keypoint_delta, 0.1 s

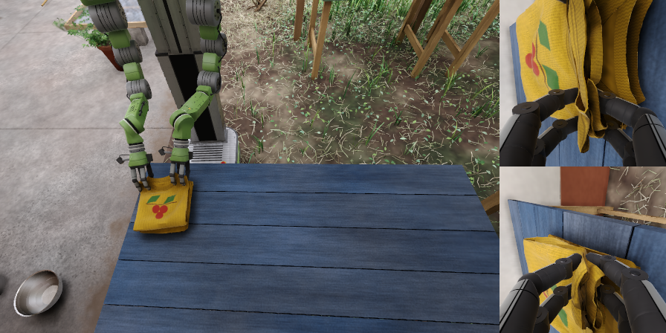R -489 887 500, 9 69 -71, -6 72 69, 1, tips 18 -7 147, 18 10 148, -18 12 149, -18 -8 147. L -345 888 516, -13 69 -71, 2 72 69, 3, tips 19 11 145, 18 -8 144, -18 -6 143, -18 13 144. Base. Camera 1750, -5 83 55, 100 6 0

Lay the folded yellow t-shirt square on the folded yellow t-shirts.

R500501501499503503500497497t500530482i500457470m500456470r500539473 L500501500500498498500504504t500477487i500531481m500527483r500469483 B500500500
